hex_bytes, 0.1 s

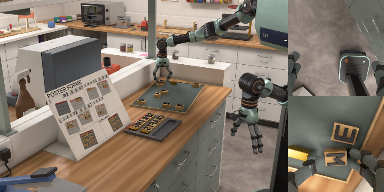R 119 721 2185, 0 100 0, -100 0 1, 49, tips 0 -34 145, 12 32 146, -12 32 147. L 392 653 1217, 0 100 0, -41 0 91, 126, tips 0 75 145, 12 -74 147, -12 -74 147. Base. Camera 760, 0 36 93, 100 0 0

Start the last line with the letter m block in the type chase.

8007F88098008008009BB800800800800800800800800800800800800800800800000800800800800800800800800800800800800
